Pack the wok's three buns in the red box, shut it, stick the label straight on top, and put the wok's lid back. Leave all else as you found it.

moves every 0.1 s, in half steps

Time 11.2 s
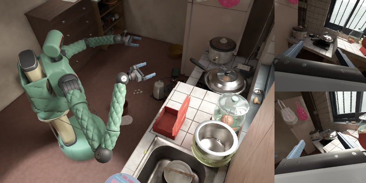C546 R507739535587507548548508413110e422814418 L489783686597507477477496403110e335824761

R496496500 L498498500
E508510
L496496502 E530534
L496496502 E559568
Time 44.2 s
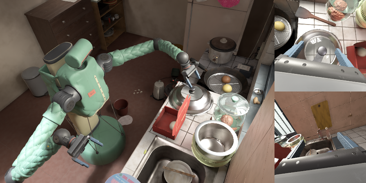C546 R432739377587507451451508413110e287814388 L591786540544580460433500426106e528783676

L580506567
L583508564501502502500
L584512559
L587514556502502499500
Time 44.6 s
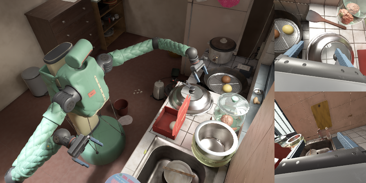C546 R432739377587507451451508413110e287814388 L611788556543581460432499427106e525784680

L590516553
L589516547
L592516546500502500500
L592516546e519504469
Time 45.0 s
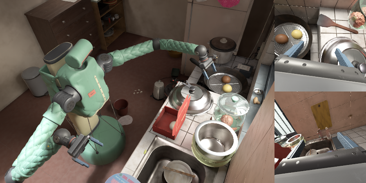C546 R432739377587507451451508413110e287814388 L631793567542581460431500428106e527786678

L592516546e522504464
L590518545502500499500e523506459
L587526542502502499500e525506454
L581536543
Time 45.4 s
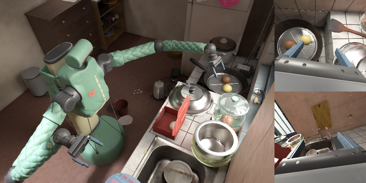C546 R432739377587507451451508413110e287814388 L651798576541582459429500429106e531786671

L575550543
L563566539500500500500
L553576535
L537582530
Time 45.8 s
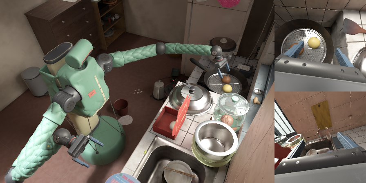C546 R432739377587507451451508413110e287814388 L666812585540582459429499430106e534790665

L525584526501500497500
L511562515
L503540510
L499518504500500500500
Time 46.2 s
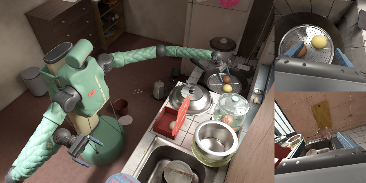C546 R432739377587507451451508413110e287814388 L670826589540582459429500430106e533795664

hold
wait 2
L498496501
hold
L497496499
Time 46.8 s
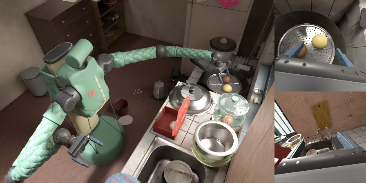C546 R432739377587507451451508413110e287814388 L670828589540582459429500430106e533795664

hold
L497494499
hold
hold
hold
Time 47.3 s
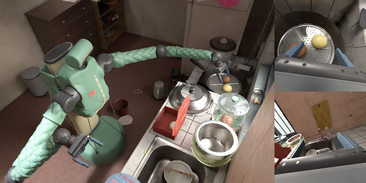C546 R432739377587507451451508413110e287814388 L670827589540582459429500430106e533795664

L503508495
L508524491
L514546485
L517562482
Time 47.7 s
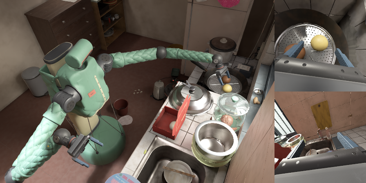C546 R432739377587507451451508413110e287814388 L673835586540582459429500430106e534797661

L518564477
L517558482
L514546485
L513538488
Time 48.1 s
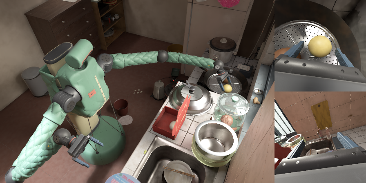C546 R432739377587507451451508413110e287814388 L676846583540582459429500430106e537802653

L510532486
L508526491
L503514495
L499502498
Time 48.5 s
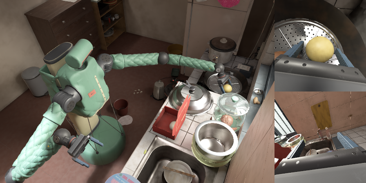C546 R432739377587507451451508413110e287814388 L678853581540582459429500430106e538805648

hold
L498494501500500500469
hold
hold
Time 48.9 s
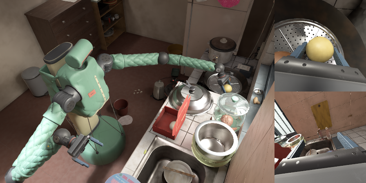C546 R432739377587507451451508413110e287814388 L678853581540582459429500430076e538805648

hold
L498496501500500500497
hold
L498494501
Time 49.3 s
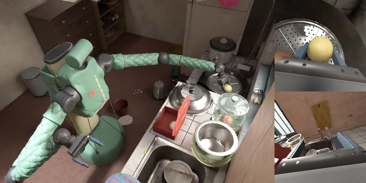C546 R432739377587507451451508413110e287814388 L678852580540582459429500430073e538805648

L498482501
L498464501
L496436501
L495414497500502500503
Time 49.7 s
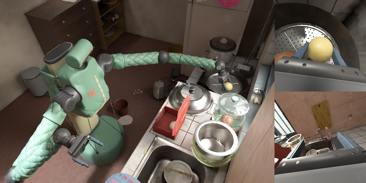C546 R432739377587507451451508413110e287814388 L678843581540582459429500430073e538802649

L493398490500506500500
L488398483502510499500
L483402478502516499500
L481412474502518499497
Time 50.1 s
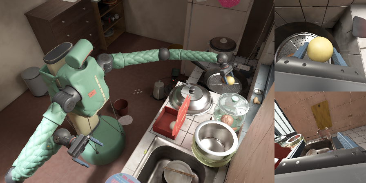C546 R432739377587507451451508413110e287814388 L676825577537582457424501435076e539794649

L484432478502514499500
L489456485503510501500
L494478494
L496492499500502500500
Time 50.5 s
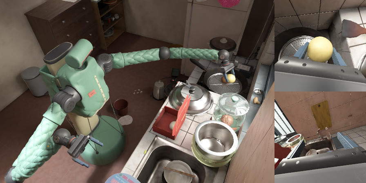C546 R432739377587507451451508413110e287814388 L674815574533583456419501442073e541790647

hold
hold
L498496501
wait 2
L484490495500502500500
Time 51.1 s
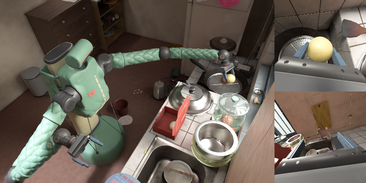C546 R432739377587507451451508413110e287814388 L674815574533583455419501442073e540790647

L465484490500506500500
L442474483500508500500
L423468476502512499500
L411462472502514499500
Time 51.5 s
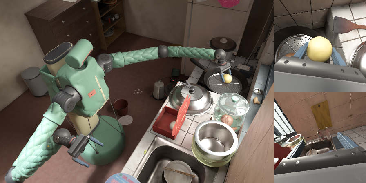C546 R432739377587507451451508413110e287814388 L663811570531583454415502447073e537790656

L404460470501514502500
L399460467501516502500
L401462467503516501500
L404462468503516501500e488488527
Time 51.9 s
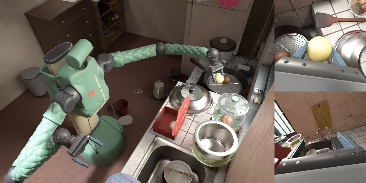C546 R432739377587507451451508413110e287814388 L642804563526584453410503456073e533789666

L402460468501516502500
L402458468501516502500
L400458469503516501500
L401460467503516501500
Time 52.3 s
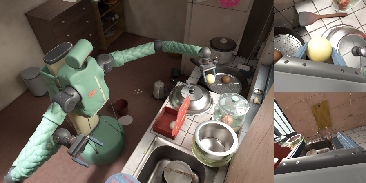C546 R432739377587507451451508413110e287814388 L625797557521585451406503465073e530787673

L402464464503518501500
L406468461501518502500
L404470455501518502500
L406472450503518501500
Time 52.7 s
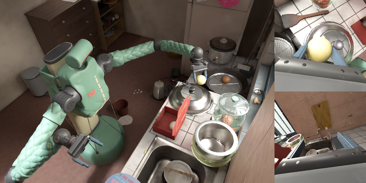C546 R432739377587507451451508413110e287814388 L601789548514586451402503478073e529785675

L410476447503520501500
L411482445503520501500e516496472
L412484440503520501500e517496469
L413488438503520501500
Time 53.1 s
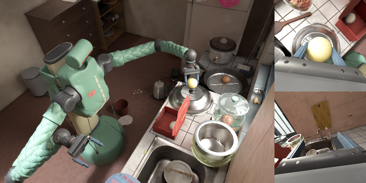C546 R432739377587507451451508413110e287814388 L582786535507587451400504493073e531784670

L416492434503520501500
L421496429503522501500
L426500427503522501500
L428504424503522501500
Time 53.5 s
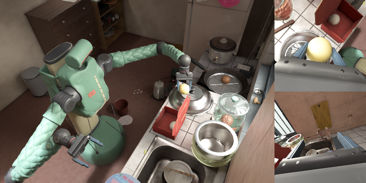C546 R432739376587507451451508413110e287814388 L565786520498588453400503509073e537785659

L429506424503522501500
L431508421503522501500
L433510423502522499500e524504423
L435510422502522499500
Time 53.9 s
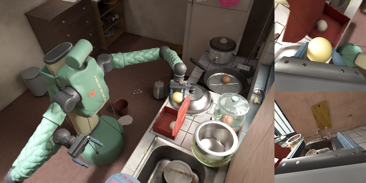C546 R432739376587507451451509413110e287814388 L552788505491589455403502523073e542786643

L435508422503522501500
L436512424503520501500
L433510421503522501500
L438508425503520501500
